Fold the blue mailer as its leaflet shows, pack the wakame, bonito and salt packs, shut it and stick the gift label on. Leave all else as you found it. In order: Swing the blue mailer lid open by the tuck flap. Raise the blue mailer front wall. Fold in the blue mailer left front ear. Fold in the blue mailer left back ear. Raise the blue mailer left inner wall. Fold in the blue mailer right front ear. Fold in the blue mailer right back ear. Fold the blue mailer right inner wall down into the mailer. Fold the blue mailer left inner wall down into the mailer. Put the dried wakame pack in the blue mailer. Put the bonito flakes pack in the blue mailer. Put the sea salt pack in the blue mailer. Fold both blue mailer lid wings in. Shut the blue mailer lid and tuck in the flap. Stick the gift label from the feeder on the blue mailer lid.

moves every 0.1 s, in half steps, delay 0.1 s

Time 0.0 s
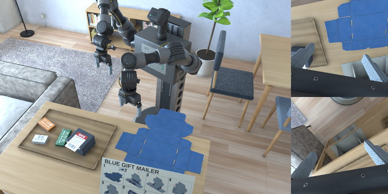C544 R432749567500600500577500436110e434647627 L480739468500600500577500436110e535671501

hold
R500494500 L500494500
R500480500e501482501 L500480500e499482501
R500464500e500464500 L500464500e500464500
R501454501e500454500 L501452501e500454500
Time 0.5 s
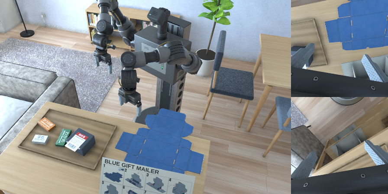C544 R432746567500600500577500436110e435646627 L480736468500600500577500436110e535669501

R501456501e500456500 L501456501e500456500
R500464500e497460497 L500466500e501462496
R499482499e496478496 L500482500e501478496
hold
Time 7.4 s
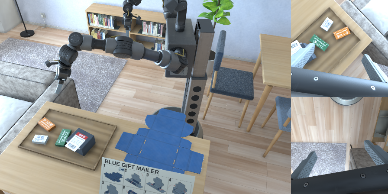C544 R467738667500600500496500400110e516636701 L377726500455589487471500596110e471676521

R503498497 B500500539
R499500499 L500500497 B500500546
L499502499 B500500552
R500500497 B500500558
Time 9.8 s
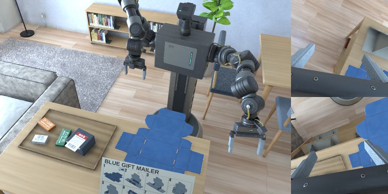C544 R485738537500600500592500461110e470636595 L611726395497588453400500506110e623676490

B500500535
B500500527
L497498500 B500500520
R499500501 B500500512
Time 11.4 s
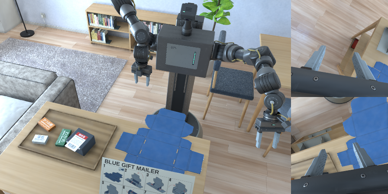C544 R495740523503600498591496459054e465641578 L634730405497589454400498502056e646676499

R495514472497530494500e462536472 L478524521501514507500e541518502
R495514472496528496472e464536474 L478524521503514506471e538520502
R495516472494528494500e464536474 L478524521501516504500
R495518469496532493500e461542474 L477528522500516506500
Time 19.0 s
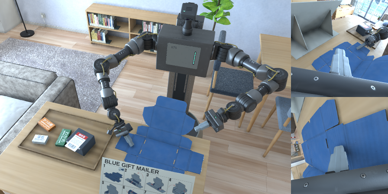C544 R481808460552566445433571522000e430736554 L566747443411534470468500595000e677710501

hold
hold
hold
hold
L497506491
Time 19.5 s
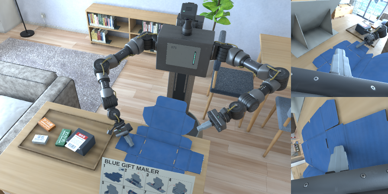C544 R481808460552566445433571522000e430736554 L567747444411534471469500595000e679710502

hold
hold
hold
R499498501 L532514505507486493515
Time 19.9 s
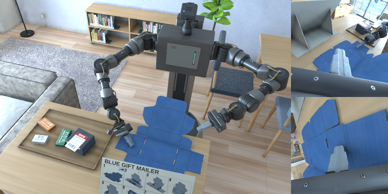C544 R481808460552566445433571522000e430736554 L567748443411534471469500595000e678710501

R499470501506500503510 L566526514514470486526
R500434506503498506508 L594532526519460482500e561480549
R503408517498492510523 L608534535522454479537e560474553
R501402541494482520500 L615534539524450476500
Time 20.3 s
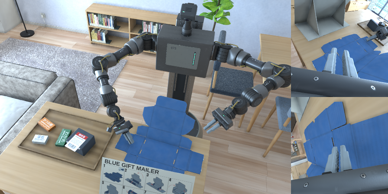C544 R481799461550568447431568522006e429731554 L582753447423546456448495586022e687708508

R499406562492472530535 L615538536524450476520
R498404585491462542500 L615540536524450476500
R500404600489456549528 L617540538524450476511
R499400609488452554500e486392552 L621538539526450475500e510468521
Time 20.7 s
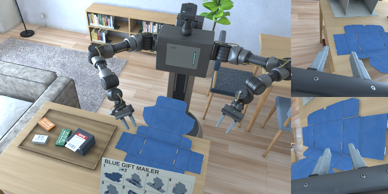C544 R481778475543577453413550501048e424713561 L606761455450566443421492560056e696705518

R498404607491454551515e496398548 L615536539524452476500
R502410598492464547500e503406544 L597528534522458479500
R515422585494480537500e512418533 L573522527517468483500
R533438569497504523500 L542514512509482489500
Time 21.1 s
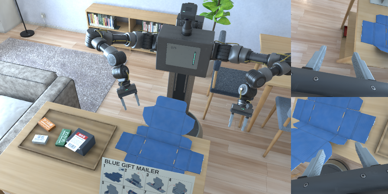C544 R482759497528585456405517473070e422693572 L628767462479580443405498532060e699700522

R549454550498530510500 L515506505
R562476532500554494500 L501504501501498499500
R573490518500572483500 L499502499
R578498511500580477500e609426423
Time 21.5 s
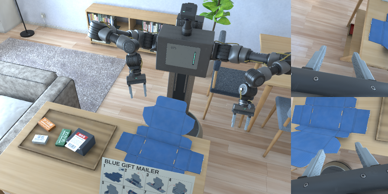C544 R492750506513585449401514499070e429679571 L631769464485581444404500526060e698698522

R579500510500582475500e633420425
R579502510499584473500e648426432
R582502513501590472500 L501500501
R585502513499594470500
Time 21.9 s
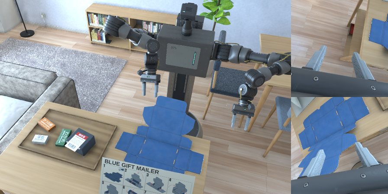C544 R509750508496584446422531554070e455663555 L631769463485582444404500526060e698698522

R586502514499594470500
R587502516499596470500e654470484
R590502516499598470500e648472504
R582502516499588473500e617486506
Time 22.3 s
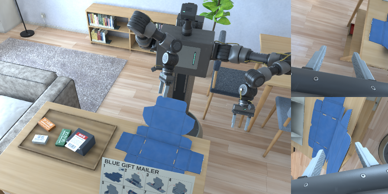C544 R527751511479587455482542589070e490654548 L631769463485582444404500526060e698698522

R566502514498570477500
R544502508499548484500
R518504505500522492500
hold
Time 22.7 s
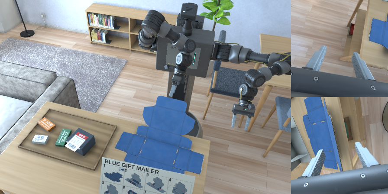C544 R540751514473590465529542586070e509653548 L632769463485582444404500526060e698698522

hold
R500498500500500500500
hold
hold
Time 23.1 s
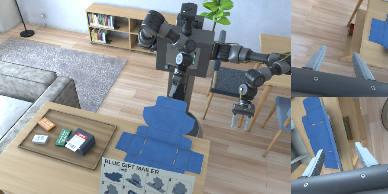C544 R540751514473590465530542586070e509654548 L632769463485582444404500526060e698698522

hold
hold
L500496503
L500496506
hold
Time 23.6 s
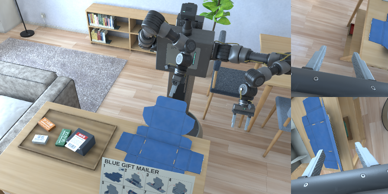C544 R540751514473590465529542586070e509654548 L632768464485582444404500526060e698698522

hold
hold
R500518483487500504489
R502534468477500508500
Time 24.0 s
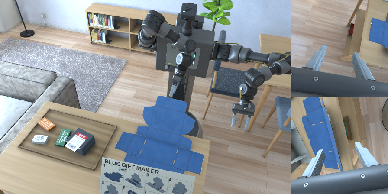C544 R540751513473590464530543585070e509654548 L631768464485582444404500526060e698698522

R502528473481500507500e534530478
R502510490491500503500e502528476
R497502497496500501495e488526476
R493518487489500503500e514524483
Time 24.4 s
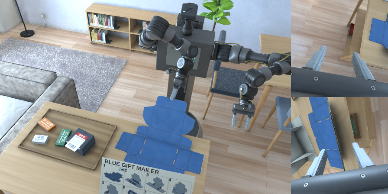C544 R540756509470584455528553580054e514659544 L632769464485582444404500526060e698698522

R492536472479500507500e539536480
R498530477483500505500e531534481
R502512490
R499500499499500501500
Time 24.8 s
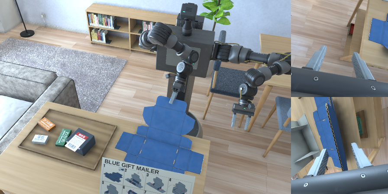C544 R539761505467578447526562574054e519666539 L632769464485582444404500526060e698698522

R496500501499500501460
R499500501
hold
hold
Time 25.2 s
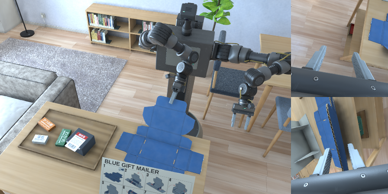C544 R539761505467577446526562574031e519666539 L631768464485582444404500526060e698698522

hold
hold
R499500501500500500486
hold
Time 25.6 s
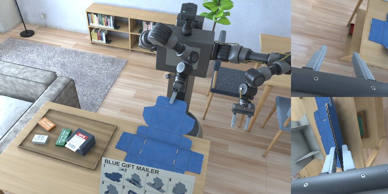C544 R539761505467578446526562574014e519666539 L631768464485582444404500526060e698698522

hold
hold
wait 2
R496482493513500496500e469478511
R490464481527500491500e440460519
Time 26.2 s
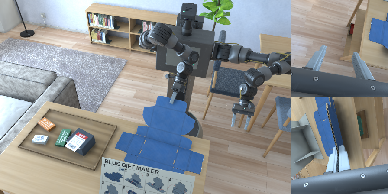C544 R539761505467578446526562574002e519666539 L632768464485582444404500526060e698698522

R482454464538496488500e413466514
R474454453543492487500e414488503
R469458444546486487500e428502497
R464464443543480489500e456506495
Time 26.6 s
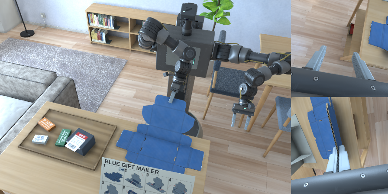C544 R536753498474591467527540588002e504661541 L632768464485582444404500526060e698698522

R459474448537466492500e475506494
R453482454533452496500e487508493
R450488462527440499500e493510493
R452492471520434500500e496504499
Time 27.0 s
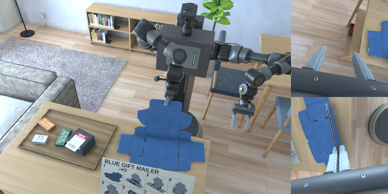C544 R527747487485598490506511599002e497662540 L632768464485582444404500526060e698698522

R455496477511428503500
R459498481506426503500
R464500482503426503500
R465500481501424501500
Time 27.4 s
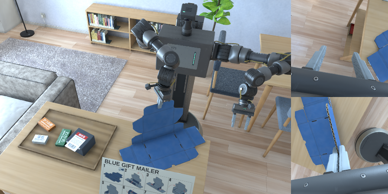C544 R518746482488599494456501590002e495662541 L632769464485582444404500526060e698698522

R469500474499426501500e467504501
R472498471500426500500e462516492
R479500467500426500500e472518491
R485500464499426501500e483516491
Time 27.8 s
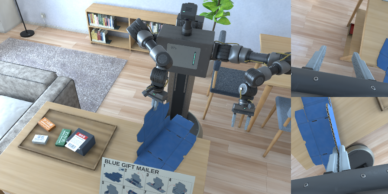C544 R511746476493599489416500554002e488663541 L632768464485582444404500526060e698698522

R491500462499426501500e493520487
R496498462500426500500e497524483
R501500460500424500500e506526480
R506500461499426501500e517524481
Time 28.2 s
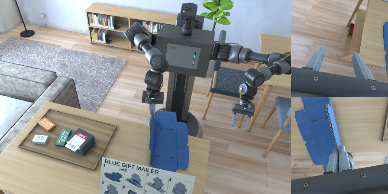C544 R509746469500599487400500502002e487667538 L632768464485582444404500526060e698698522

R515500464499426501500e529524481
R522500465500424500500e537526481
R527500468499424499500
R530500471497426500500
